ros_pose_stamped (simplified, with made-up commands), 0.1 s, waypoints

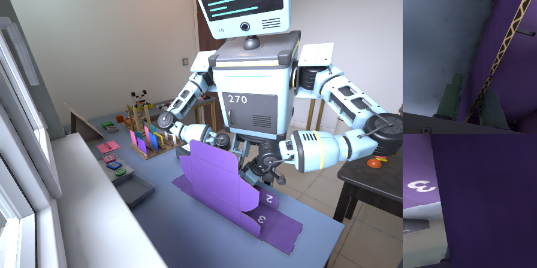R 443 -79 48, 83 -12 -55, 15 99 2, 2. L 373 88 37, -8 -41 -91, 99 -16 -1, 22. Base. Camera 944 280 552, -76 -51 -41, -53 85 -7
right_pose: {position: {x: 0.4428, y: -0.0788, z: 0.0478}, orientation: {x: 0.070, y: 0.877, z: -0.028, w: 0.474}}
right_gripper: {position: 0.0023}
left_pose: {position: {x: 0.3730, y: 0.0881, z: 0.0374}, orientation: {x: 0.743, y: 0.633, z: -0.168, w: 0.135}}
left_gripper: {position: 0.0216}
base: {forward: 0.0000, left: 0.0000, turn_left: 0.000}

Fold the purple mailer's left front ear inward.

right_pose: {position: {x: 0.4398, y: -0.0788, z: 0.0336}, orientation: {x: 0.070, y: 0.870, z: -0.030, w: 0.488}}
right_gripper: {position: 0.0003}
left_pose: {position: {x: 0.3749, y: 0.0914, z: 0.0463}, orientation: {x: 0.744, y: 0.633, z: -0.167, w: 0.134}}
base: {forward: 0.0002, left: 0.0000, turn_left: 0.000}
